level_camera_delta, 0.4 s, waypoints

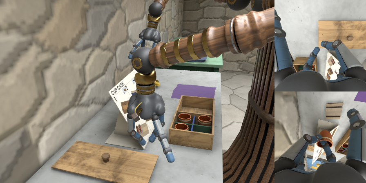R 41 336 1338, -22 96 -16, 60 1 -80, 0, tips 0 -7 179, 116 0 177, 0 10 180, -116 0 177. L 21 458 679, 1 100 0, -89 1 -45, 13, tips 0 16 179, 145 0 158, 0 -16 178, -145 0 158. Base. Camera 624, -1 38 93, 100 3 0

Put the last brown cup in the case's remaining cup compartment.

R565451380500508499500t499524483i501500500m501461469r499500499 L493498490501500501499t500501499i500500500m500501501r500500500 B500500500
